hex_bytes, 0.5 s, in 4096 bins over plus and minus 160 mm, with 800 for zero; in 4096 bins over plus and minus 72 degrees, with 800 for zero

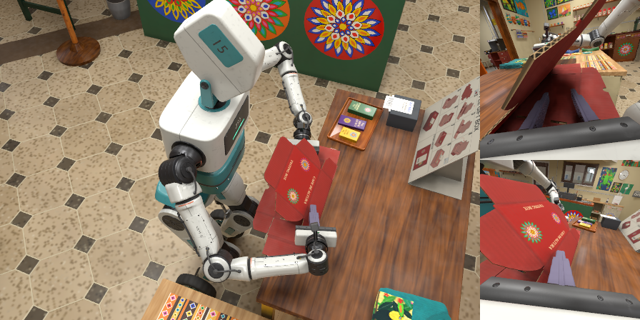R 226 1335 836, 8 35 94, 100 -1 -8, 0. L 200 1376 984, -9 27 -96, -100 0 9, 56. Base. Camera 2233, -2 78 62, 100 2 0

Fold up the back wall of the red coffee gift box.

7D17B383C8187ED7F9FFF8008008008008008008FD800800800
